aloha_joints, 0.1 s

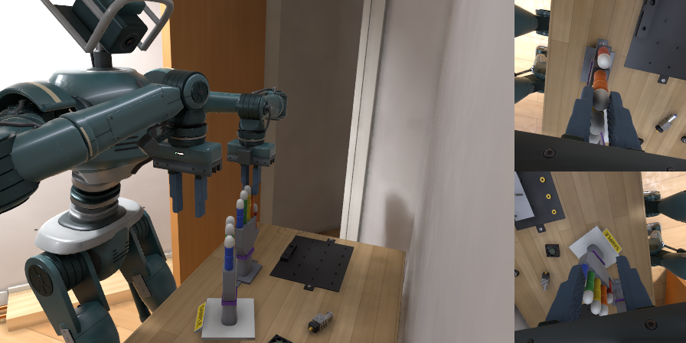R joints 94 50 -75 122 -78 104 -16, 361 -179 300, 0 0 -100, -100 -1 0, 35. L joints 84 41 -79 125 90 -98 -6, 350 128 226, 0 1 -100, 100 1 0, 17. Torso joints 438. Base. Camera 721 -747 596, -36 88 -32, 92 38 3
[1.471, 0.721, -1.384, 2.185, 1.574, -1.718, -0.106, 0.15, 1.648, 0.870, -1.316, 2.138, -1.354, 1.809, -0.279, 0.32, 0.438, 0.000, 0.000, 0.000]

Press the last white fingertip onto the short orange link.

[1.474, 0.718, -1.382, 2.183, 1.580, -1.720, -0.104, 0.00, 1.648, 0.872, -1.315, 2.140, -1.354, 1.808, -0.279, 0.32, 0.438, 0.000, 0.000, 0.000]
